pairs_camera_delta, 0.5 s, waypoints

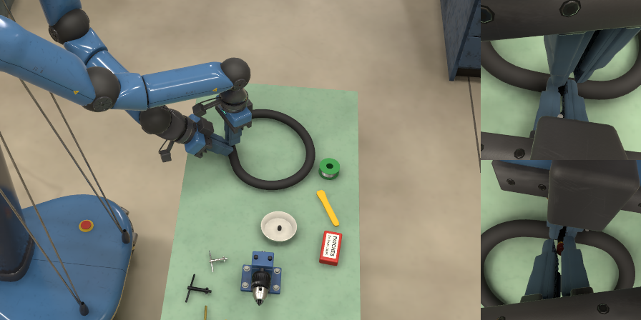R -19 -57 2012, -2 63 77, -51 -67 54, 9. L -37 -31 2039, 74 30 60, 19 77 -61, 8. Base. Camera 1599, 2 -63 -78

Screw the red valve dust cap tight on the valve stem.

R: position x=+0 y=+0 z=+0 rotation rx=-1.2 ry=+40.0 rz=+48.7 grip=-3 | L: position x=+0 y=+0 z=+0 rotation rx=-0.1 ry=+0.1 rz=+0.0 grip=-8 | base forward=+0 left=+0 turn_left=+0.0
